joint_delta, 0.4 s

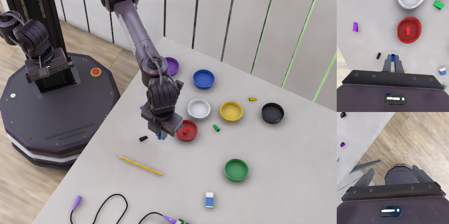R joints -6 7 -38 113 1 -90 38, 379 -1 890, 22 13 -97, 1 -99 -13, 110. L joints 34 1 2 56 -7 -90 -51, 618 240 858, 0 0 -100, 83 56 0, 9. Torso joints 819. Camera 1306 -24 2219, -47 19 -86, 35 94 2

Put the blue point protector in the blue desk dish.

R500499501500500500499500 L376525599694495425498491
